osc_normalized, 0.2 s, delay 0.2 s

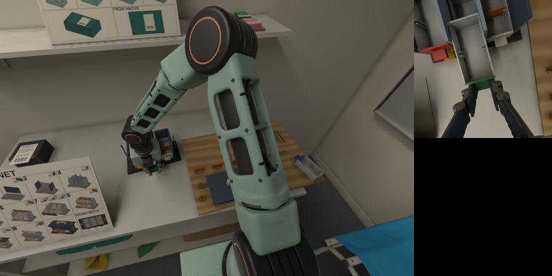R 447 251 97, 14 2 -99, 13 -99 0, 26. Base. Head -12 47. Camera -3 119 740, 66 -14 -73, -21 -98 0

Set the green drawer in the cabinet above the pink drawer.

[0.174, 0.020, -0.006, 0.004, -0.003, -0.001, 1.00, 0.000, 0.000, 0.000, 0.000, 0.000]
